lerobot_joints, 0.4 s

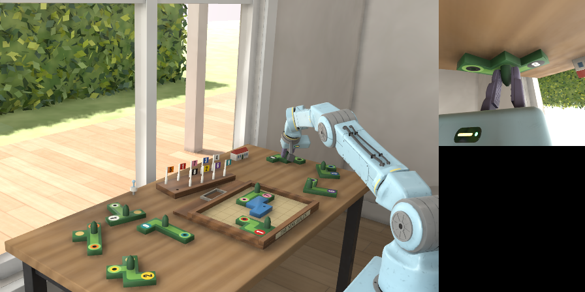R joints 35 70 -13 37 0 51 -15, 687 -515 812, 37 -33 -87, 67 74 0, 17. Torso joints 423. Base. Camera -131 1047 1407, 56 -77 -31, -80 -60 5
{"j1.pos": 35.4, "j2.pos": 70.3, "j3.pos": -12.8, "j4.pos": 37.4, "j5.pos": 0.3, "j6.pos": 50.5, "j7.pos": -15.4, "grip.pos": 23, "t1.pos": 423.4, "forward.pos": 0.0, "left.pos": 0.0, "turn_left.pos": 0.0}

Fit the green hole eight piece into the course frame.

{"j1.pos": 34.6, "j2.pos": 66.2, "j3.pos": -12.3, "j4.pos": 43.9, "j5.pos": 0.9, "j6.pos": 47.6, "j7.pos": -15.3, "grip.pos": 0, "t1.pos": 423.5, "forward.pos": -0.1, "left.pos": 0.0, "turn_left.pos": 0.0}
